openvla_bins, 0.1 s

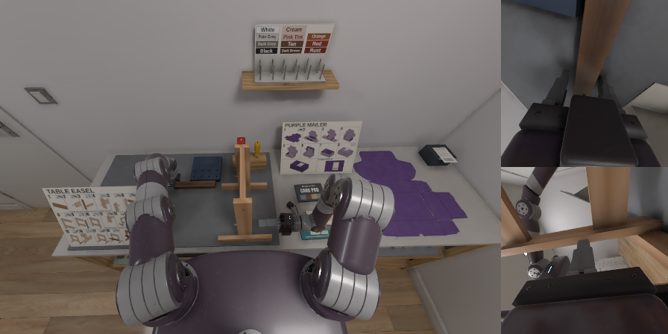R 45 230 778, -100 2 -1, 0 60 80, 0. L -424 95 1044, -25 47 85, 2 88 -48, 57. Base. Head -1 53. Camera 925, 0 -60 -80

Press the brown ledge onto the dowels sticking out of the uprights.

128 128 128 128 128 128 0 128 128 128 128 128 128 47 128 128 128 128 128
